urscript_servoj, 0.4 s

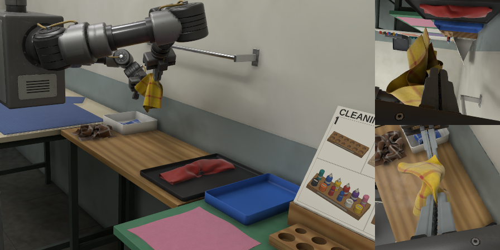R joints 107 39 -96 118 -54 1 -84, 530 -100 315, 29 53 -80, 95 -25 18, 4. L joints 70 25 -73 72 -48 43 37, 575 10 226, -22 -94 -26, 96 -25 10, 1. Torso joints 745. Base. Camera -415 -1451 598, 61 74 -27, 78 -62 5
servoj([1.8761, 0.6748, -1.6674, 2.0653, -0.9350, 0.0225, -1.4678]) # right
rq_move(247) # right
servoj([1.2208, 0.4429, -1.2741, 1.2591, -0.8404, 0.7571, 0.6372]) # left
rq_move(252) # left
set_torso([0.745])
set_base([0.000, 0.000, 0.0000])

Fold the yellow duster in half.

servoj([1.7740, 0.7480, -1.6537, 2.0742, -0.8107, 0.0130, -1.6118]) # right
rq_move(255) # right
servoj([1.3204, 0.5308, -1.2324, 1.5762, -0.9259, 0.4008, 0.8282]) # left
rq_move(255) # left
set_base([0.000, 0.000, -0.0002])
